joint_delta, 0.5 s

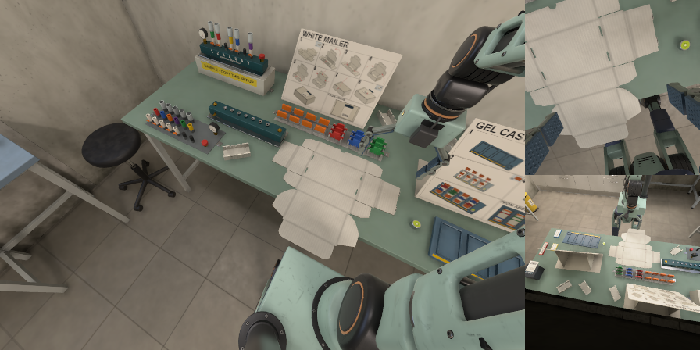R joints 0 6 4 120 0 54 5, 405 22 251, 0 0 -100, -2 -100 0, 137. Torso joints 401. Base. Camera -21 166 702, 45 25 -86, 48 -88 0

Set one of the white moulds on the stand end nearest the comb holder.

R372564552486475454809433 B500500500
